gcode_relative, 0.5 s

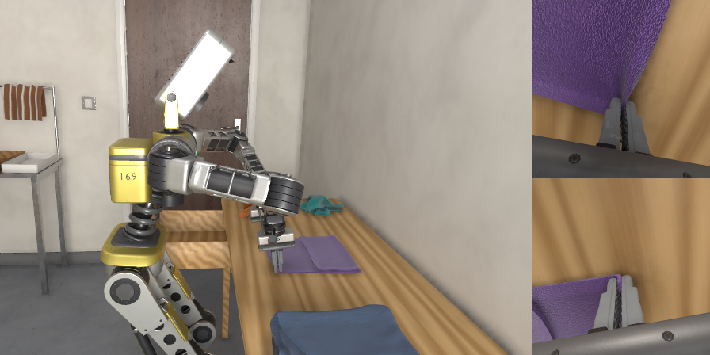R 372 -78 785, 13 0 -99, -99 1 -13, 4. L 374 172 784, 13 -1 -99, -99 1 -13, 4. Base. Camera 141 -1213 1363, 15 96 -24, 99 -14 5

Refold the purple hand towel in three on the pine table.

T1 G91 G1 X3.4 Y-0.4 Z18.9 A0.0 B0.0 C0.0 S5.9
T2 G91 G1 X1.3 Y-0.2 Z19.9 A0.2 B0.1 C0.0 S0.0
